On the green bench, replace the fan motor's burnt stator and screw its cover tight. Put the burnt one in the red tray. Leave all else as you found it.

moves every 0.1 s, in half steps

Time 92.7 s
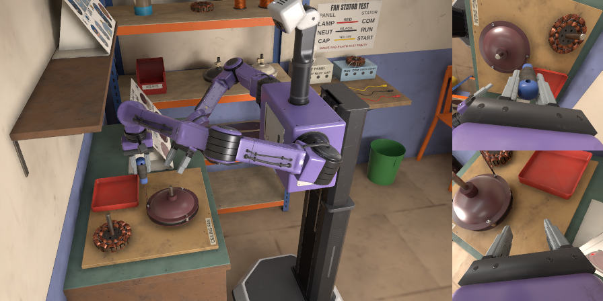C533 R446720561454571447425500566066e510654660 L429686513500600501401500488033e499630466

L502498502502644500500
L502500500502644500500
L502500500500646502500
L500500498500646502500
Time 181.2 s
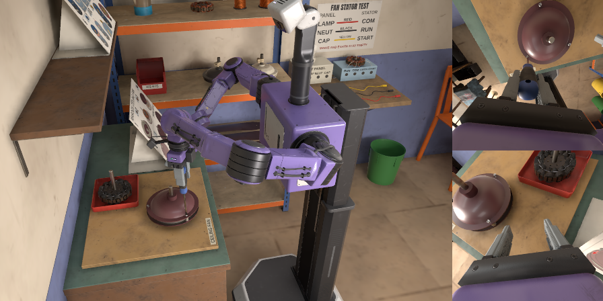C533 R446720561453571447425500567066e509654660 L465687501502600499538500593033e515622435

L500504498502642500500
L500504500502642500500
L500504500502640500500
L500504500502640500500
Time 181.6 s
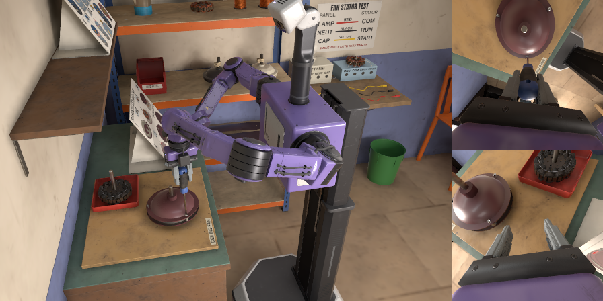C533 R446720561453571447425500567066e509654660 L465687501501600499595500532033e515621435

L500504500502640500500
L500504500500642500500
L500504502500642500500
L500504502500642500500
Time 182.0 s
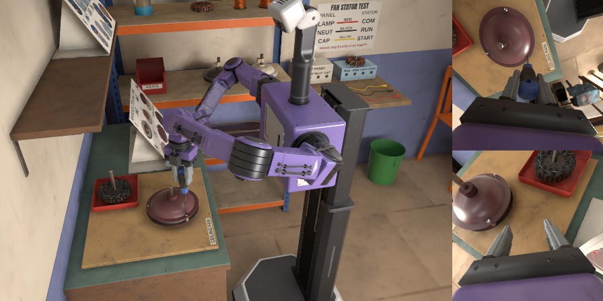C533 R446720561453571447425500567066e509654660 L465687501499600499591500459033e516620436

L500504500502642500500
L500504500502634500500
L500498500502594500500
L500490500500540500500
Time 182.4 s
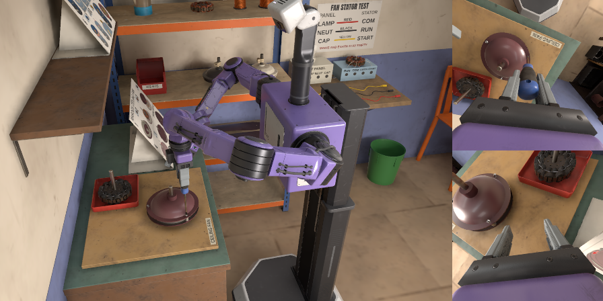C533 R446720561453571447425500567066e509654660 L465688501498600500536500407033e516620435

L500490500500464500500
L500490500500404500500
L502496500500368498500
L502498500500358498500
